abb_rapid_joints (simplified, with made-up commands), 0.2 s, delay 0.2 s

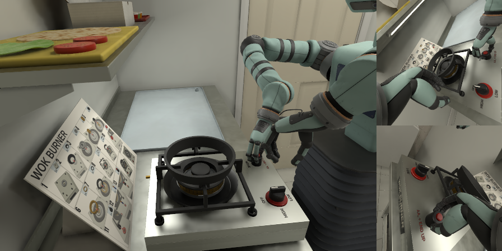R joints 106 29 -92 103 77 -66 94, 457 102 106, 0 0 -100, 82 57 0, 22, tips 8 22 104, 21 56 105, 6 58 105. L joints 95 96 -75 108 127 -66 16, 497 311 256, 0 0 -100, -82 57 0, 22, tips 13 -22 104, 20 -56 105, 5 -56 105. Torso joints 238. Base. Camera 721 668 537, -8 -88 -47, -99 12 -4
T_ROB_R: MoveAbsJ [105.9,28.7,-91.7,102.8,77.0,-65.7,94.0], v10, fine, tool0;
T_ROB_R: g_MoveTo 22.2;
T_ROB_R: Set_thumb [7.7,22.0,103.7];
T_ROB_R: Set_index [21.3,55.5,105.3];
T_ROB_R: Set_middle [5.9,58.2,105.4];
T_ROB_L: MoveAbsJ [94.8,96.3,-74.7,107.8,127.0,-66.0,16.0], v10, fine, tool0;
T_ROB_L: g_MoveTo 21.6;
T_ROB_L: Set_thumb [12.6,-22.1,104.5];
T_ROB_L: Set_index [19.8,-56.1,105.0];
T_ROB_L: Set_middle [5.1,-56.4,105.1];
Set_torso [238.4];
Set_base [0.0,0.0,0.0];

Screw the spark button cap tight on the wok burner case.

T_ROB_R: MoveAbsJ [107.6,27.2,-92.5,102.7,78.3,-70.8,103.2], v40, fine, tool0;
T_ROB_R: g_MoveTo 7.1;
T_ROB_R: Set_thumb [21.1,43.0,96.6];
T_ROB_R: Set_index [18.2,44.9,101.7];
T_ROB_R: Set_middle [4.9,45.5,100.7];
T_ROB_L: MoveAbsJ [94.9,96.4,-74.7,107.9,127.0,-65.9,16.1], v10, fine, tool0;
T_ROB_L: g_MoveTo 21.2;
T_ROB_L: Set_thumb [12.9,-22.8,103.8];
T_ROB_L: Set_index [19.8,-56.2,105.0];
T_ROB_L: Set_middle [5.0,-56.6,105.2];
